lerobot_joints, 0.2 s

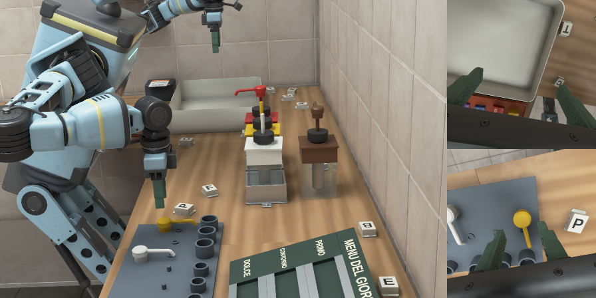R joints 138 108 -121 138 -101 89 30, 267 -440 93, -1 0 -100, -3 100 0, 48. L joints 123 78 -73 117 104 -112 41, 383 404 291, 0 0 -100, -2 -100 0, 110. Torso joints 424. Base. Camera 481 -1792 684, -4 94 -33, 100 2 -6
{"right_j1.pos": 137.9, "right_j2.pos": 108.3, "right_j3.pos": -121.4, "right_j4.pos": 137.7, "right_j5.pos": -101.3, "right_j6.pos": 89.3, "right_j7.pos": 29.6, "right_grip.pos": 44, "left_j1.pos": 122.8, "left_j2.pos": 78.1, "left_j3.pos": -72.7, "left_j4.pos": 117.0, "left_j5.pos": 103.9, "left_j6.pos": -111.5, "left_j7.pos": 41.0, "left_grip.pos": 100, "t1.pos": 424.5, "forward.pos": 0.0, "left.pos": 0.0, "turn_left.pos": 0.0}

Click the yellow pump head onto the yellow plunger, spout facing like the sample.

{"right_j1.pos": 137.6, "right_j2.pos": 107.9, "right_j3.pos": -121.9, "right_j4.pos": 137.6, "right_j5.pos": -101.7, "right_j6.pos": 88.6, "right_j7.pos": 29.5, "right_grip.pos": 44, "left_j1.pos": 122.8, "left_j2.pos": 78.0, "left_j3.pos": -72.7, "left_j4.pos": 117.0, "left_j5.pos": 103.9, "left_j6.pos": -111.5, "left_j7.pos": 41.0, "left_grip.pos": 100, "t1.pos": 424.5, "forward.pos": -0.2, "left.pos": -0.1, "turn_left.pos": 0.0}
